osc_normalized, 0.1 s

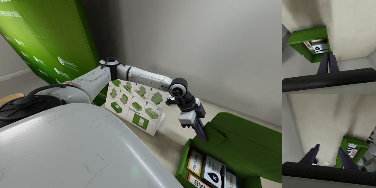R 587 -235 1048, 8 40 -91, -96 -22 -18, 76. L 451 13 949, 14 -63 -77, 98 21 1, 7. Base. Head 48 42. Camera 126 63 1364, 50 55 -67, 74 -67 0

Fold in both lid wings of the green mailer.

[-0.008, -0.012, -0.131, 0.007, -0.048, 0.003, -0.19, 0.000, 0.000, 0.000, 0.000, 0.000, 0.000, 0.93, 0.000, 0.000, 0.000, 0.000, 0.000]
